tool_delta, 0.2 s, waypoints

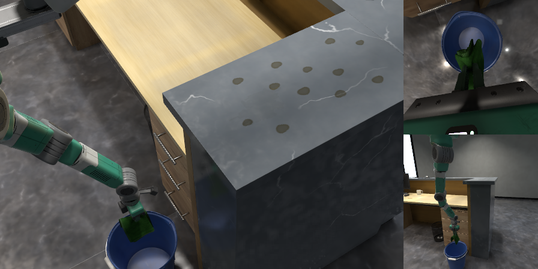R -307 1573 894, 0 100 0, 49 0 -87, 11. Base. Camera 2026, -3 78 63, 100 4 0

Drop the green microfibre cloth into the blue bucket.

R500500521500500500495 B500500500
